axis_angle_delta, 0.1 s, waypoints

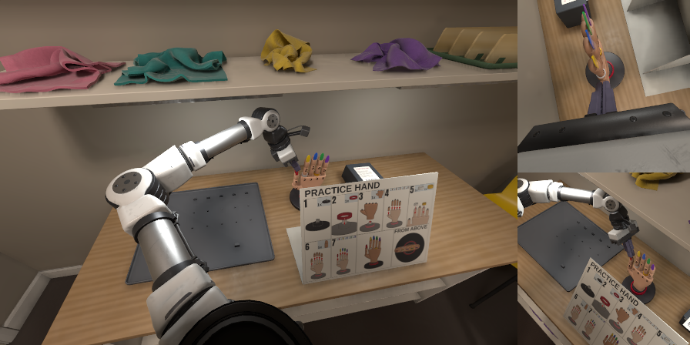R 735 -229 195, -2 -53 -85, -100 3 1, 1. Base. Camera 253 -13 630, 73 -12 -67, -16 -99 0

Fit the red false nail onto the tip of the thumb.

position: -0.1 0.1 -0.2; rotation: 0.98 -0.19 -0.01 1.9; gripper: 0.0
base: 0.0 0.0 0.0
